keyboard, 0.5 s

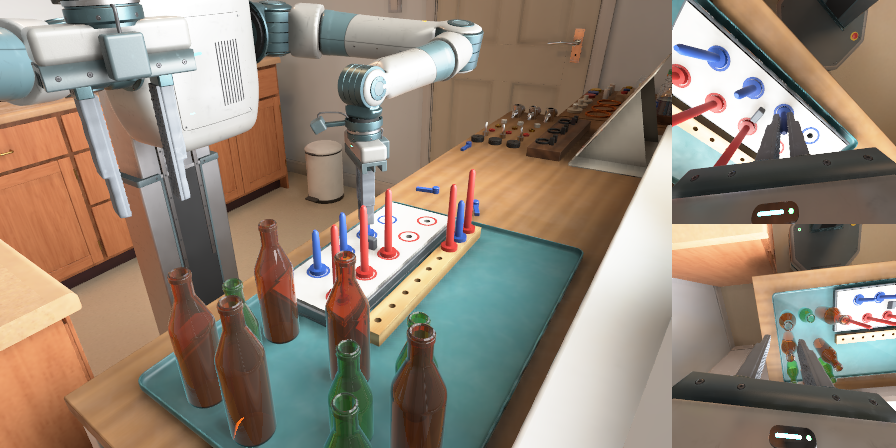R -202 186 435, 0 100 0, 79 0 61, 50. L 40 422 828, 0 100 0, -22 0 97, 13. Base. Camera 498, -2 47 88, 100 5 0

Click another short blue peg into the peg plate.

L> r2 x13
